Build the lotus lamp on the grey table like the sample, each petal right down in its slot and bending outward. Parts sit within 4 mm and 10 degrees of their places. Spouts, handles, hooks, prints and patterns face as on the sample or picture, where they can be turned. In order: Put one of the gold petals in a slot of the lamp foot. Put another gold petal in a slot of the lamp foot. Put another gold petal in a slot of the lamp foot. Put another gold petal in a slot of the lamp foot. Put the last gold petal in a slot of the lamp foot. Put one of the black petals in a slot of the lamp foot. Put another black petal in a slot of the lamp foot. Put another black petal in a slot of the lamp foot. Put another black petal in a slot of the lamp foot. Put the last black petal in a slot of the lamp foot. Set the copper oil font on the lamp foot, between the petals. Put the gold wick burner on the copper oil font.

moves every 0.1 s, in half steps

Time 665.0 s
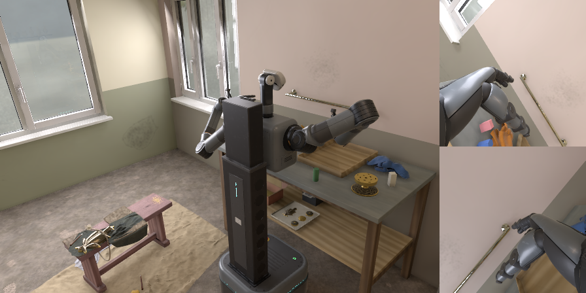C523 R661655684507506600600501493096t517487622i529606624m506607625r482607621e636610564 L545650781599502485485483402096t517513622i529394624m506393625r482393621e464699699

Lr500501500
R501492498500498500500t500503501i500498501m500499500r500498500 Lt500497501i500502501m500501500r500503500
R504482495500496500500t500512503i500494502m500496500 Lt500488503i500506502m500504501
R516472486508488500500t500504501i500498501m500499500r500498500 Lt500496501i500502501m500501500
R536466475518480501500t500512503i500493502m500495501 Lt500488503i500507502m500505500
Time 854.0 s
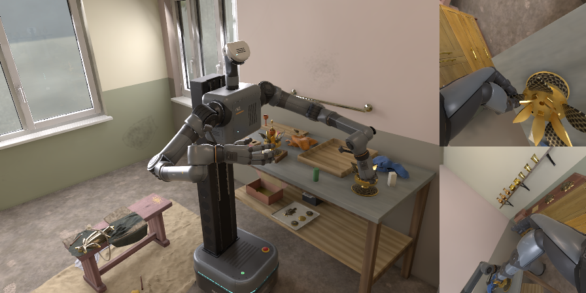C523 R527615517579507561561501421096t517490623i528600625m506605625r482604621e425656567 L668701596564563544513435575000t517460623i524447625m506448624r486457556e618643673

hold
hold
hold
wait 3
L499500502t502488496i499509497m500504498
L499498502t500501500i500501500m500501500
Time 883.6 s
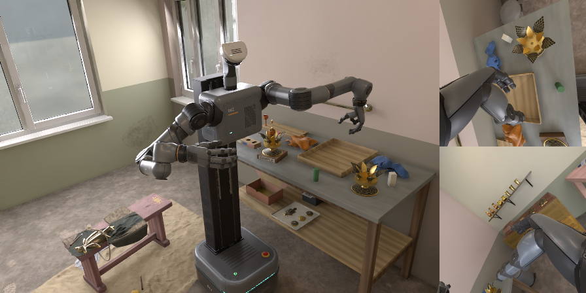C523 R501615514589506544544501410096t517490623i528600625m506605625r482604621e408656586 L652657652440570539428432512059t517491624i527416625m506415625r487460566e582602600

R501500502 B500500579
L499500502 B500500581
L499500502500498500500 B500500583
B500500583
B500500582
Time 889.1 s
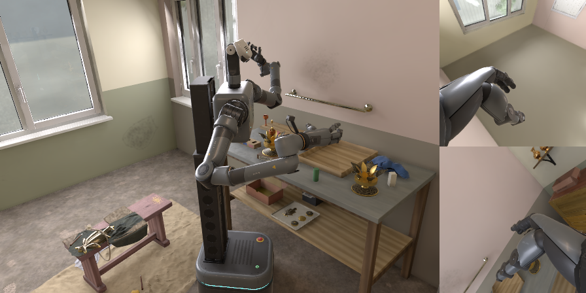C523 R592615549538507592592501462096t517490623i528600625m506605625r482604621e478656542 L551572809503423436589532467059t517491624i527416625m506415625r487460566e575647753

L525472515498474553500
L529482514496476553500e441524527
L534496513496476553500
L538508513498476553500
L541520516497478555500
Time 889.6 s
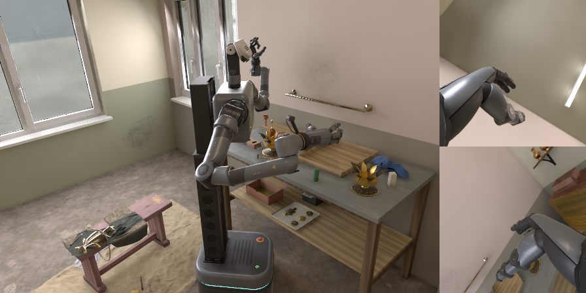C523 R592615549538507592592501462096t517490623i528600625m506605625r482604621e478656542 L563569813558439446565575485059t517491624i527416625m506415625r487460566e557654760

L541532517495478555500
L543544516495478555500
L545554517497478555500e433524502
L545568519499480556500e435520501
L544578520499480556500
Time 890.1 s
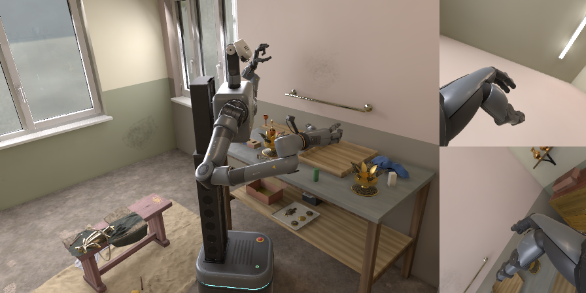C523 R592616549538507592592501462096t517490623i528600625m506605625r482604621e478656542 L576584818590478462521597491059t517491624i527416625m506415625r487460566e538660762

L542590522499480556500
L540598521499482556500
L537608525501484556500
L534614526503484557500e442496499
L528620526503484557500e449494498
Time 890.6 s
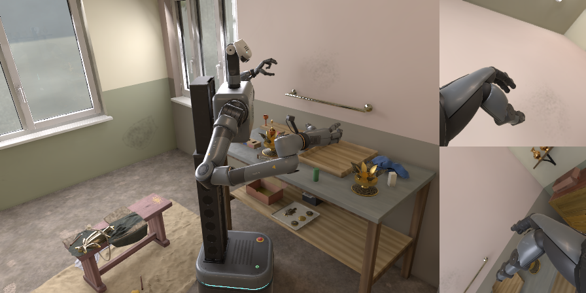C523 R592615549538507592592501462096t517490623i528600625m506605625r482604621e479656542 L587614826594527478470595491059t517491624i527416625m506415625r487460566e520662761

L524626527503484557500e451490499
L514628531503486557500e453484504
L508632531505488557500e459480507
L499630533507490556500e466476509
L491628533507490556500e472472511
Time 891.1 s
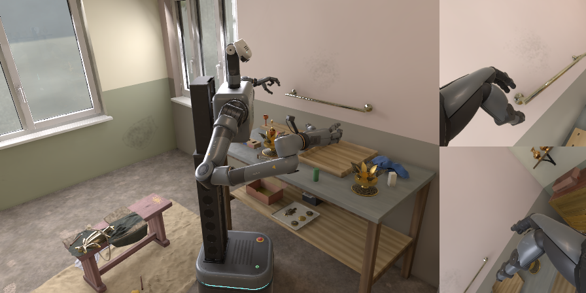C523 R592615549538507592592501462096t517490623i528600625m506605625r482604621e478656542 L589651835569572490427568488059t517491624i527416625m506415625r487460566e509658762

L481622532507490556500e476470512
L470616533508490554500e479470515
L462610533508492552500e488472515
L456604531510494548500
L455590527508496539500
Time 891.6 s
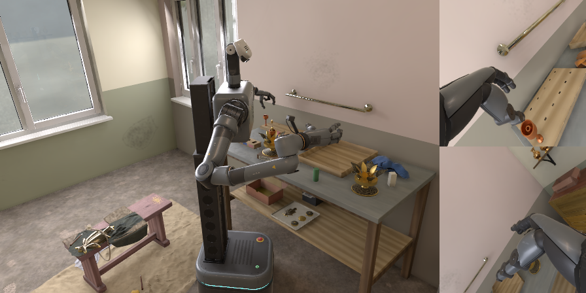C523 R592615549538507592592501462096t517490623i528600625m506605625r482604621e478656542 L579683844528596500405528485059t517491624i527416625m506415625r487460566e505650766

L459574522507496529500
L473552513505498518500
L486532505
L496514499501500502500
L500504500
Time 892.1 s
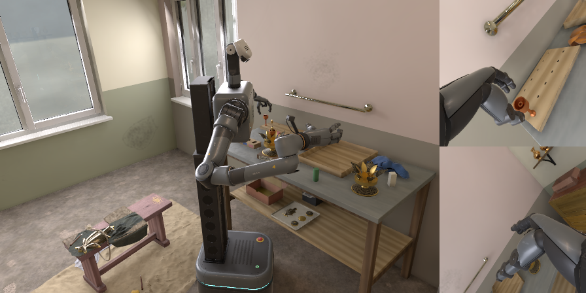C523 R592615549538507592592501462096t517490623i528600625m506605625r482604621e478656542 L573693846517599503403517485059t517491624i527416625m506415625r487460566e505649767

hold
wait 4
L502506501
L502512501
L505522504501500498500
L507530504t500496500i500503500m500503500
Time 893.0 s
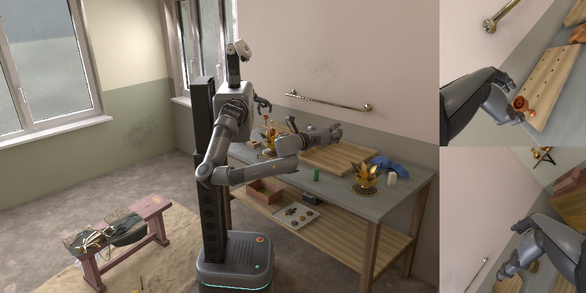C523 R592615549538507592592501462096t517490623i528600625m506605625r482604621e478656542 L574696847518598503403518485059t517491624i527416625m506415625r487460566e506650767

L505530504501500498500t500494500i500505500m500505500
L503526503t500494500m500505500
L502520501t500496500i500505500m500506500
L502512501t500496500i500505500m500506500
Li500505500m500506500
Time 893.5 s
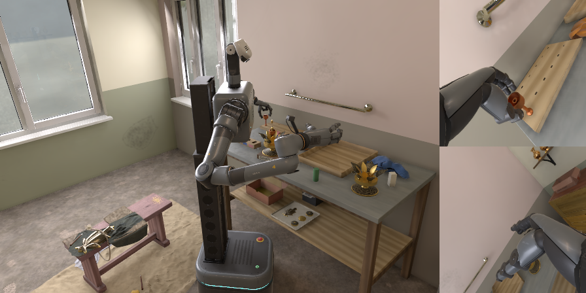C523 R592615549538507592592501462096t517490623i528600625m506605625r482604621e478656542 L575702848519598503403519485045t517484624i526423625m506423625r487460566e509652766

Lt500496500i500505500m500506500
Lt500496500i500505500m500506500
Lt500496500i500505500m500506500
Lt500501500i500505500m500506500
Lt500496499i500502500m500503499
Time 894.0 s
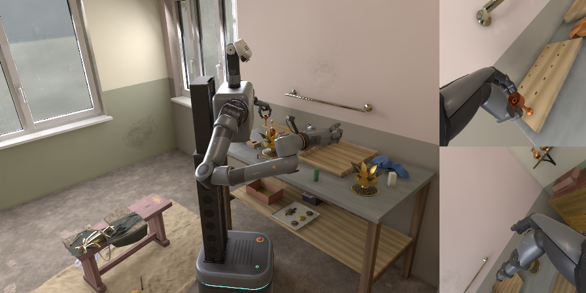C523 R592615549538507592592501462096t517490623i528600625m506605625r482604621e478656542 L575702848519598503403519485035t517481624i526429625m506430625r487460566e509652766

Lt501486497i500504499m500505497r500499498
Lt502476494i499507498m500508496r500500497
Lt502475494i499510497m500510496
Lt502476494i499512497m500512496r500500497
Lr500500497
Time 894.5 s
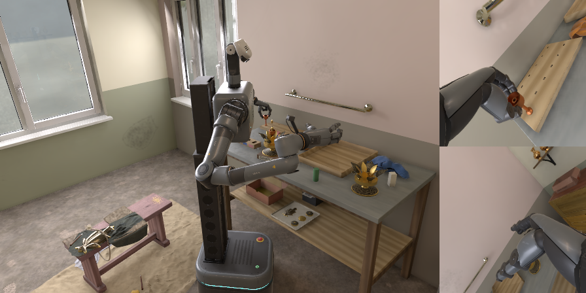C523 R592615549538507592592501462096t517490623i528600625m506605625r482604621e478656542 L575702848518598503403519485032t517478623i526430624m506431624r487460563e509652766

Lr500500497
Lr500500497
hold
Lr500499497
hold
hold
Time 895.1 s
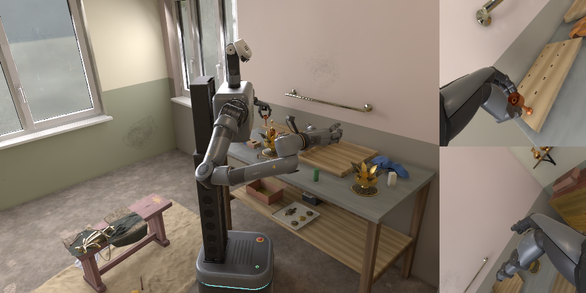C523 R592615549538507592592501462096t517490623i528600625m506605625r482604621e478656542 L575702848518598503403518485032t517479623i526430624m506431624r487459558e509652766

L500490500501502498500r500499499
L500480500
L502464499
L503446497502500499500
L502428494502502499500e478484504
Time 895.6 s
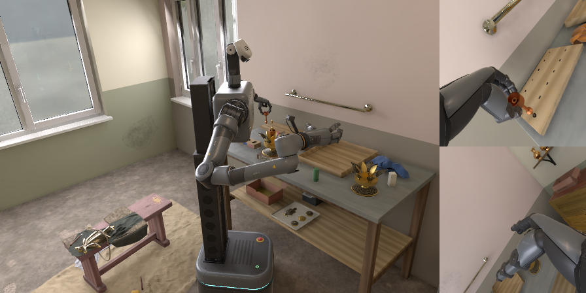C523 R592615549538507592592501462096t517490623i528600625m506605625r482604621e478656542 L575693847519598504403519486032t517479623i526430624m506431624r487458557e507650767

L502418484501504498500e474482503
L511424461502508499500e464490494
L519440437504512499500
L526462407514516495500
L532482384521518491500
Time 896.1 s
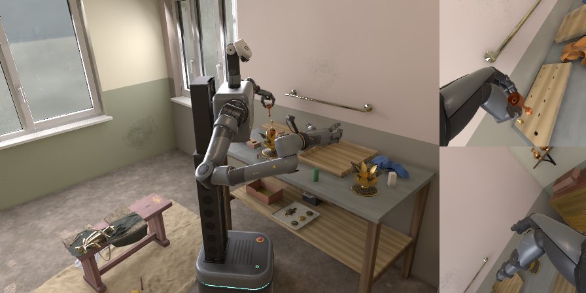C523 R592615549538507592592501462096t517490623i528600625m506605625r482604621e478656542 L579678834521597508402521496032t516479623i526430624m506431624r487458557e496649763

L534496368527520491500
L540502364531522492500e450542432
L545504359536524491500
L552504363538524492500
L559504367537524494500
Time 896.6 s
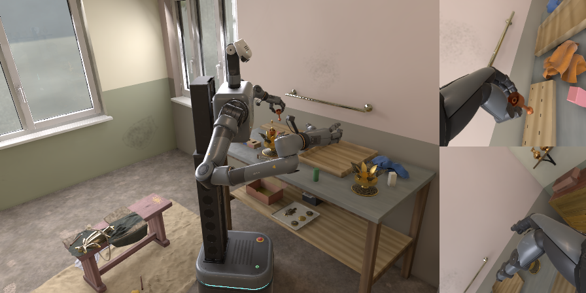C523 R592615549538507592592501462096t517490623i528600625m506605625r482604621e478656542 L592679796532588535406524525032t516479623i526430624m506431624r487458557e482659746

L564502372536524496500
L573500377538526498500
L580498383539526500500
L589496388536524504500
L594494391533524507500
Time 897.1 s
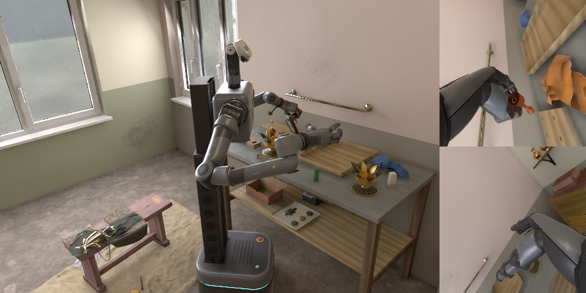C523 R592615549538507592592501462096t517490623i528600625m506605625r482604621e478656542 L614678765541572556415509551032t517479623i526430624m506431625r487458557e488663746

L600490393532526511500
L603486396531524515500e636520548
L603482398528524518500e658506544
L603480398526524520500e672494531
L600478393523522523500t504476494r500499499e682484509
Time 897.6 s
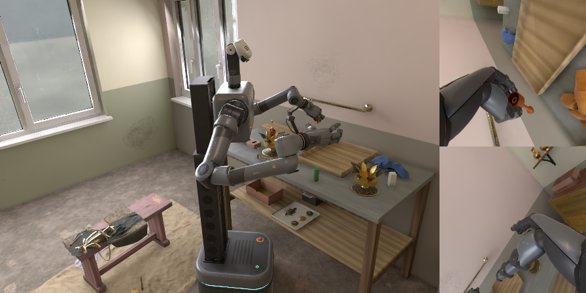C523 R592615549538507592592501461096t517490623i528600625m506605625r482604621e478656542 L643674737543563565429480567032t517479623i526430624m506431625r487458557e526667757

L595474387516520525500
L588470383509518527500
L577468378503518526500e658460446
L567468371497514526500e641450439
L556468370491510525500e624442433
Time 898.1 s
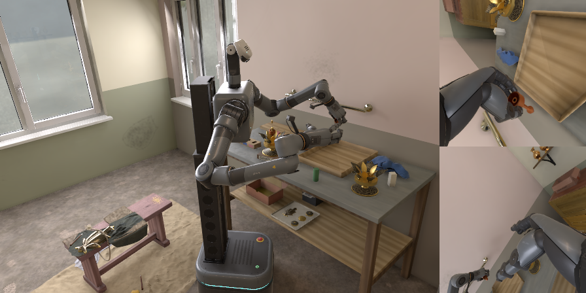C523 R592616549538507592592501461096t517490623i528600625m506605625r482604621e478656542 L664668705535570562447460574031t518479623i526430624m506431624r486457556e571658746

L544470365483506524500e603452419
L532472362475502522500
L519476356467498520500
L509478355462494517500
L499482354455490513500t501476493
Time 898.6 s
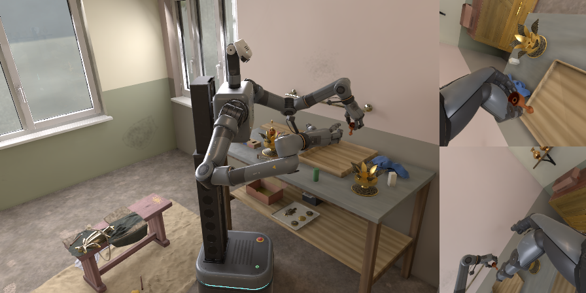C523 R592615549538507592592501461096t517490623i528600625m506605625r482604621e478656542 L670663666518590541452472583031t518479623i526430624m506431624r486457556e592649722

L490486354450488509500
L486490355448486507500
L484492356449484505500e485532427
L482498362450484501500
L486508372456486500500e478528450
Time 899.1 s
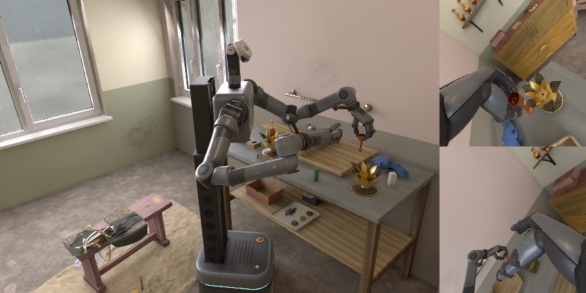C523 R592616549538507592592501462096t517490623i528600625m506605625r482604621e478656542 L666662626510599499441507581031t517479623i526430624m506431625r486457556e591655701

L496524395467494499500e490510470
L505544422480500499500e499498487
L508566455490504497500e497504497
L508580479e496508507
L505578495498502499500e492512512
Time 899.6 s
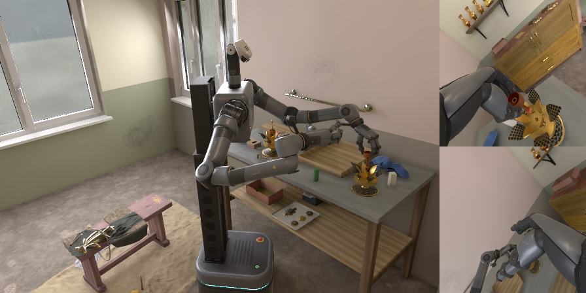C523 R592616549538507592592501462096t517490623i528600625m506605625r482604621e478656542 L667678610510599487442516580031t517479623i526430624m506431625r486457556e590656697

L503562503
L499542502
L498524501
hold
hold
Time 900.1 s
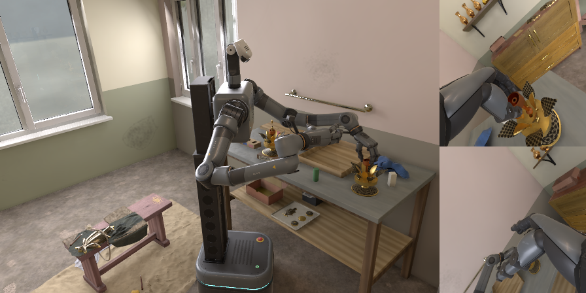C523 R592615549538507592592501462096t517490623i528600625m506605625r482604621e478656542 L667686610510599487442517580031t517479623i526430624m506431625r486457556e589658698

hold
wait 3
L501500502
L502500507
L504500509
L504500509
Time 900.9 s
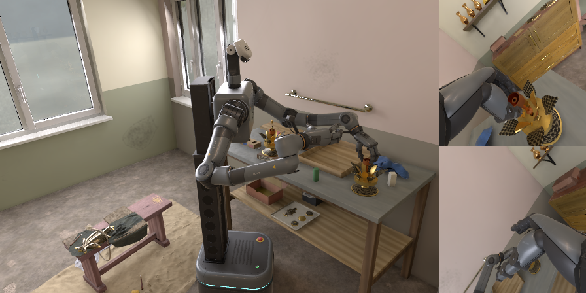C523 R592615549538507592592501462096t517490623i528600625m506605625r482604621e478656542 L668686612511599487442517580031t517479623i526430624m506431625r486457556e589658698

L504502507
L501504502
L500504500
L500506500
L500508500
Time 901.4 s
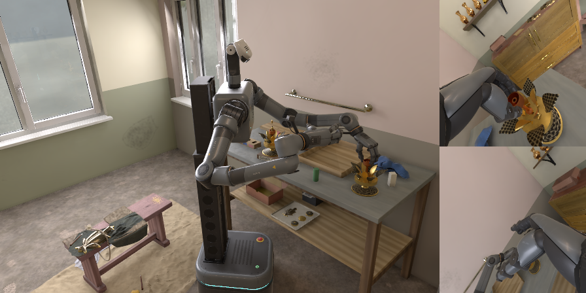C523 R592615549538507592592501462096t517490623i528600625m506605625r482604621e478656542 L669688613511599487442517580031t517479623i526430624m506431625r486457556e588658698

L502510499501500502500
L502510499503500505500
L503508497
L502508499501500502500
L502508501
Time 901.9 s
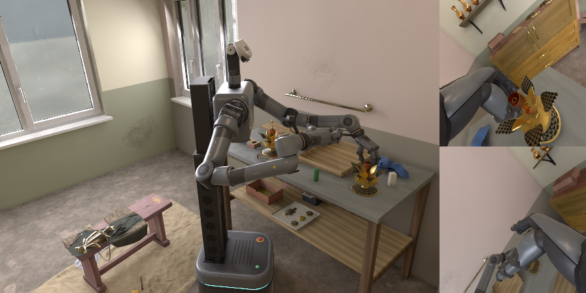C523 R592615549538507592592501462096t517490623i528600625m506605625r482604621e478656542 L669691612507599488442514580031t517479623i526430624m506431625r486457556e589657697

L502508501
L500504500
hold
Lt503476494m500511497
hold
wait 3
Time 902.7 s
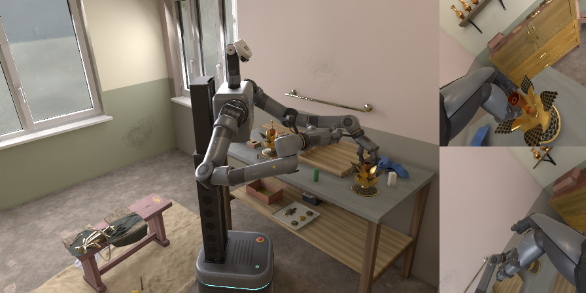C523 R592615549538507592592501462096t517490623i528600625m506605625r482604621e478656542 L669692612508599488442514580031t517478623i526430624m506431625r486457556e589657696

hold
Lt502487498i500506499m500506498
L499500502t500499500i500501500m500501500
Lt500501500i500499500m500499500
L500500500t500501500i500498500m500498500
Lt500501500i500498500m500498500
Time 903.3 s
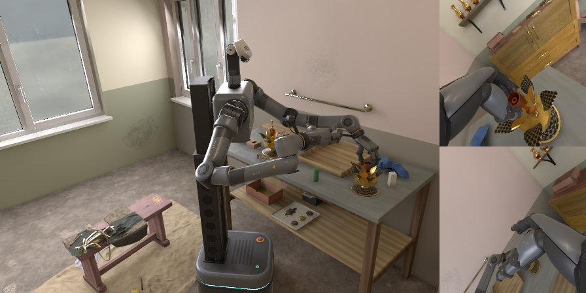C523 R592615549538507592592501462096t517490623i528600625m506605625r482604621e478656542 L669692612508599488442514580035t517481624i526428625m506429625r486457556e589657696

Lt500502500i500498500m500497500
Lt500507500i501493500m500491500r500501503
Lt500511500i501488500m500487500r500501505
Lt500508500i501490500m500490499r500501505
Lr500501505
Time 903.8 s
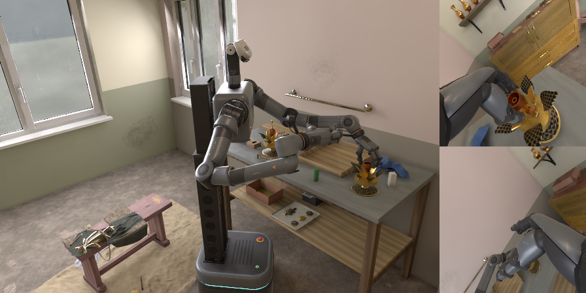C523 R592615549538507592592501462096t517490623i528600625m506605625r482604621e478656542 L669692612508599488442514580058t517490624i527416625m506416625r487458561e589657696

Lr500501505
L500498500r500501505
L500490500
L499478502
L499460504500502500500
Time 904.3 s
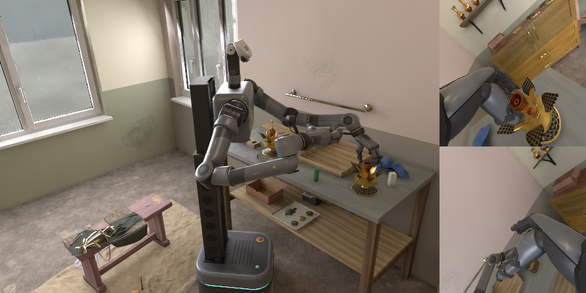C523 R592615549538507592592501462096t517490623i528600625m506605625r482604621e478656542 L669688612508599488442514580059t517491624i527416625m506416624r487460567e589657697

L498446508500506500500
L497432518500516500500
L496430530501528498500
L494440550501540496500
L493454571502550494500t500497500i500503500m500503500
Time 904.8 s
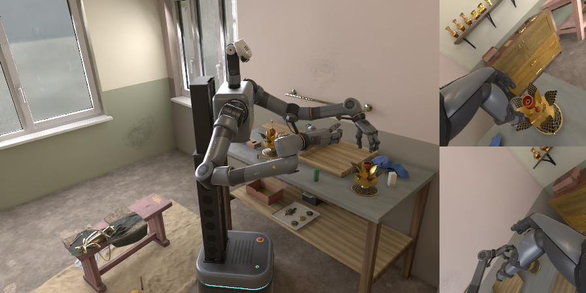C523 R592615549538506592592501462096t517490623i528600625m506605625r482604621e478656542 L668672620507599487464515592059t517491624i527416625m506416624r487460567e593652701

L494470590503556490500t500492500i499508500m500508500
L495482602501558488500t500488500i499512500m500512500
L493490608502558486500t500489500i499512500m500512500e501494540
L492492612505558483500t500491500i500505500m500505500e499492541
L491496614506556479500t500497500i500504500m500504500
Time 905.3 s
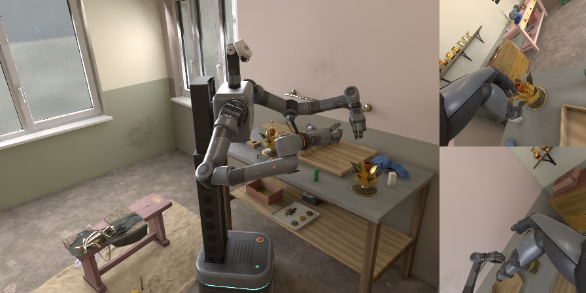C523 R592615549538507592592501462096t517490623i528600625m506605625r482604621e479656542 L666667648514598484518513597032t517477624i526429625m506429624r487460567e594650713

L491496616507554475500t500497500
L490496618509552469500i500503500
L490500620509550467500t501490498i499506499m500505499r500500498
L485502620512548464500t500496499i500502500m500501500r500501500
L480504625514546463500t500501500i500499500r500500501e463504575
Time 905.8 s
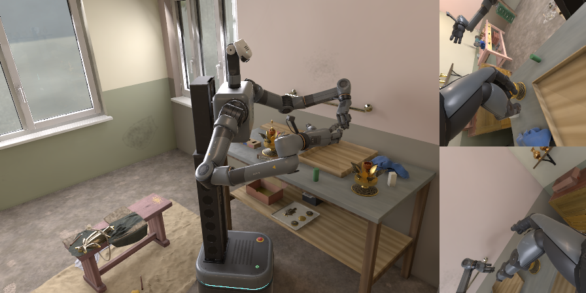C523 R592615549538506592592501462096t517490623i528600625m506605625r482604621e478656542 L663666680537591481562492578021t517471623i525434624m506433624r487460566e589648731

L474504624516542463500r500500501e454506577
L470506624519538462500e442494592
L462506629523538463500e431480601
L454508630524538467500e420476596
L445508630526538472500e412476588
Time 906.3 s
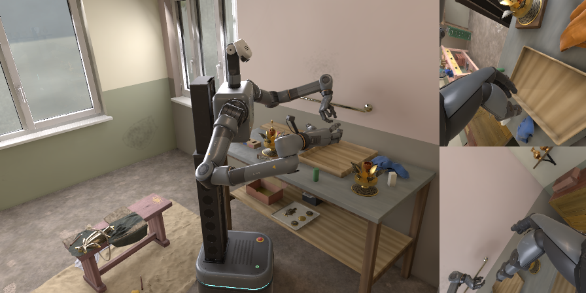C523 R592615549538507592592501462096t517490623i528600625m506605625r482604621e478656542 L653666714559578480576455547027t517475623i525431625m506432624r487460567e572646755

L440508629530538475500e406472578
L433506631533540480500e402464570
L428506632533540484500e398458561
L422508634536542491500e397454550
L420510632538542496500e405458536
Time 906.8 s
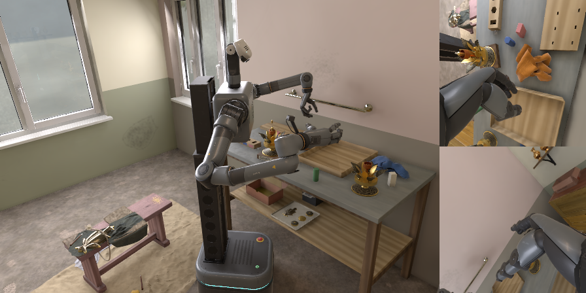C523 R592615549538506592592501462096t517490623i528600625m506605625r482604621e479656542 L634668749563575479577436499027t517475623i525431625m506432624r487460567e545636773

L423510630539544500500e408462526
L424512626540546505500e412470517
L426514625539546509500e418474511
L429516622538546513500e428478505
L434518621537546514500
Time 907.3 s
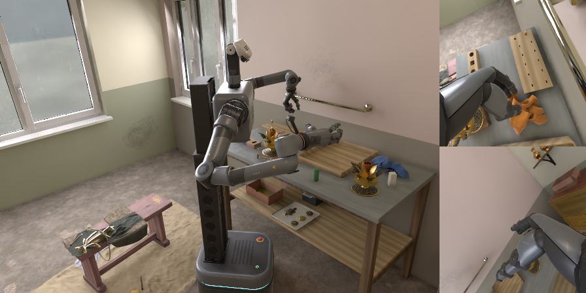C523 R592615549538506592592501462096t517490623i528600625m506605625r482604621e478656542 L614671781548586482567451445027t517475623i525431625m506432624r487460567e522628777

L438522618535546516500
L444526619535548518500e447490496
L450530621532548519500e458494495
L454534620530550519500
L458536621528550518500
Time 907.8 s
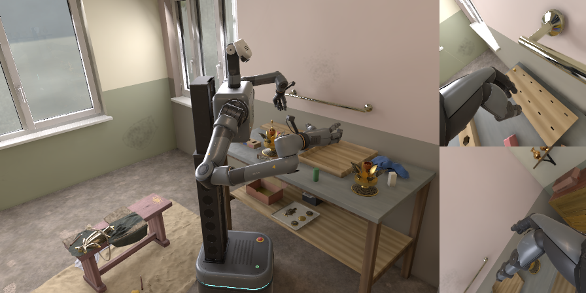C523 R592615549538507592592501462096t517490623i528600625m506605625r482604621e478656542 L600679812526596491537481409027t517475623i525431625m506432624r487460567e509624776

L464540623528550520500e485504496
L468542624526550520500e492508498
L473546619522548518500e502510499
L476548618520548518500
L479552606517546515500
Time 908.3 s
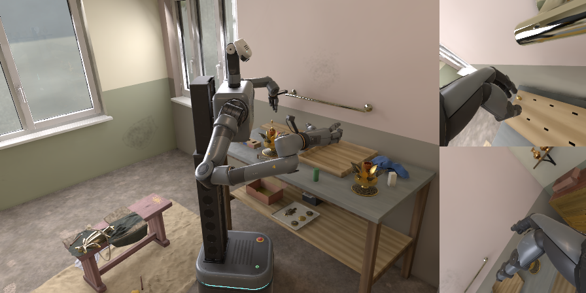C523 R592615549538507592592501462096t517490623i528600625m506605625r482604621e478656542 L593690844506600503493503400027t517475623i525431625m506432624r487460567e509625776

L481556590511544511500
L485558569508538508500
L487556548505530504500
L491548526502520501500
L493536511501510498500
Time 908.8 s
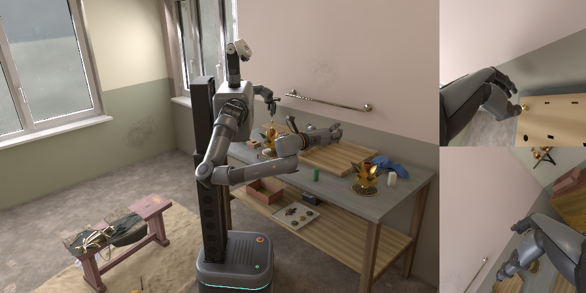C523 R592615549538507592592501462096t517490623i528600625m506605625r482604621e478656542 L590704858502600506464506407027t517475623i525431625m506432624r487460567e515633775

L498520501501504498500
L498508499
hold
hold
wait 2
L498502501
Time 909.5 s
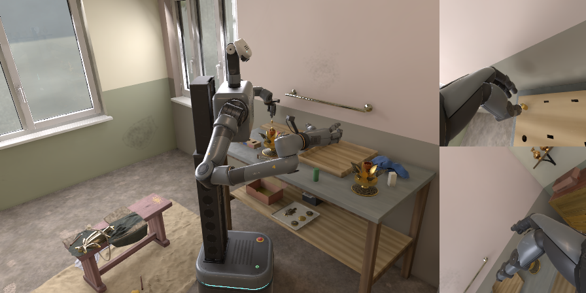C523 R592615549538507592592501462096t517490623i528600625m506605625r482604621e478656542 L590705858502600506463507407027t517475623i525431625m506432624r487460567e515635775

hold
hold
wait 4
L500506500
L498514499
L499526498502500499500
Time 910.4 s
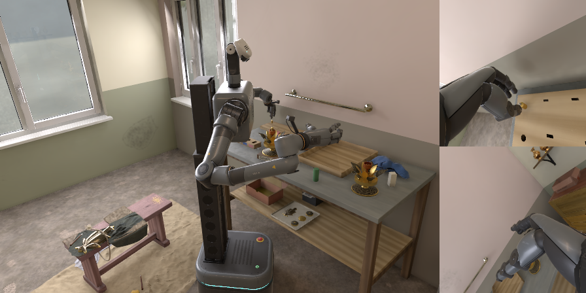C523 R592615549538507592592501462096t517490623i528600625m506605625r482604621e478656542 L589707858502600506464507407027t517475623i525431625m506432624r487460567e516636775

L498534499t500498500i500502500m500502500e504524495
L498536499t500495500m500501500
L499534498t500497500m500501500
L500524500m500501500
L500512500t500495499i500503500m500503500r500500498
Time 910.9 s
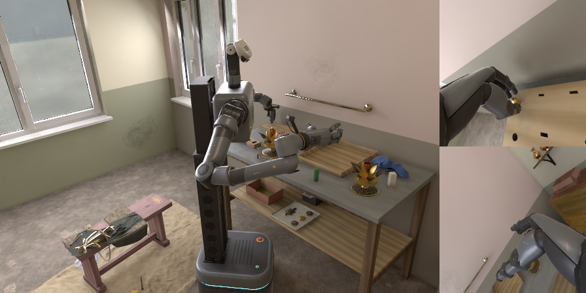C523 R592615549538507592592501462096t517490623i528600625m506605625r482604621e478656542 L589715858503600507464508407022t517471623i525433625m506433624r487460567e518641773

L500504500t500499500i500501500m500500501r500500501
Lt500496499i500502499m500501499r500500499
L500500500t500502501i500501500m500501500r500500501
Lt500500501i500502500m500503500
Lt500498501i500503501m500504501
Lt500495500i500504500m500505500
Lt500494500i500505500m500505500
